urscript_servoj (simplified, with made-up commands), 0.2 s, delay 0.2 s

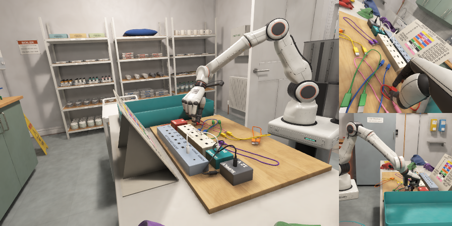R joints 47 21 104 37 58 -116, 552 -314 41, 7 2 -100, 94 34 7, 4, tips 21 51 175, 22 87 178, 9 64 89, -15 61 80, -31 60 72. Torso joints 390. Base. Camera 1209 407 388, -53 -80 -29, -82 57 -6
servoj([0.8235, 0.3701, 1.8105, 0.6403, 1.0146, -2.0223])
rq_move(248)
set_thumb([0.021, 0.051, 0.175])
set_index([0.022, 0.087, 0.178])
set_middle([0.009, 0.064, 0.089])
set_ring([-0.015, 0.061, 0.080])
set_little([-0.031, 0.060, 0.072])
set_torso([0.390])
set_base([0.000, 0.000, 0.0000])

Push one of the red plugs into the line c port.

servoj([0.8474, 0.3053, 1.8247, 0.5881, 1.0707, -2.0057])
rq_move(242)
set_thumb([0.021, 0.047, 0.177])
set_index([0.022, 0.086, 0.179])
set_middle([0.009, 0.062, 0.101])
set_ring([-0.015, 0.058, 0.089])
set_little([-0.030, 0.056, 0.081])
set_base([0.000, 0.000, 0.0004])
